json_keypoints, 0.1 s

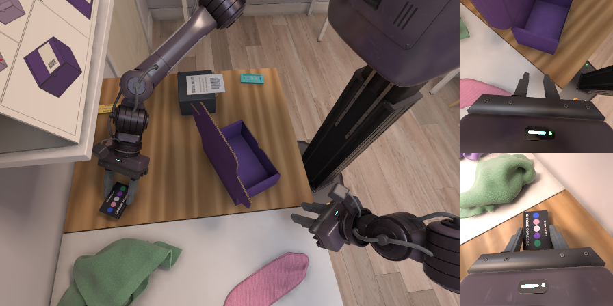R 689 -66 26, 53 49 -69, 68 -73 0, 54. L 312 195 94, 23 -54 -81, -95 -30 -7, 30. Base. Camera 548 241 668, -24 -40 -88, -89 46 4
{"right": {"points": [625.7, -125.1, 109.3, 663.6, -38.9, 26.1, 714.3, -93.1, 26.2]}, "left": {"points": [284.8, 260.1, 191.2, 288.5, 187.8, 92.3, 336.1, 202.7, 95.8]}, "base": [0.0, 0.0, 0.000]}

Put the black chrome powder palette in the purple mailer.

{"right": {"points": [617.1, -132.9, 133.7, 656.7, -48.7, 50.6, 703.6, -98.7, 50.5]}, "left": {"points": [284.2, 260.0, 191.4, 287.8, 187.7, 92.5, 335.5, 202.6, 96.0]}, "base": [0.1, -0.1, 0.000]}
